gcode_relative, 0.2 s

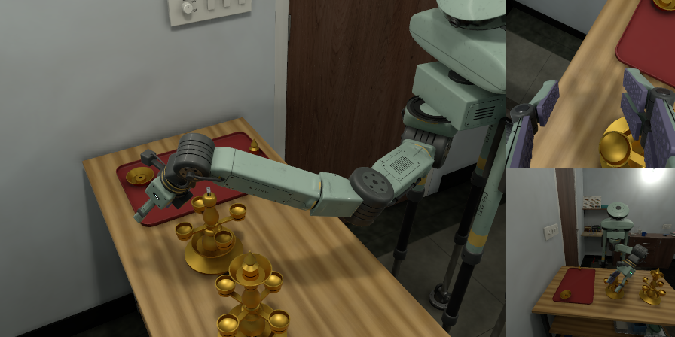R 934 15 175, 34 -49 -80, -81 -58 1, 64. Base. Camera 977 889 915, -24 -76 -60, -95 32 -2

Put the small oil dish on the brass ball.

G91 G1 X18.6 Y-39.8 Z5.1 A-0.9 B-1.8 C7.2 S92.6
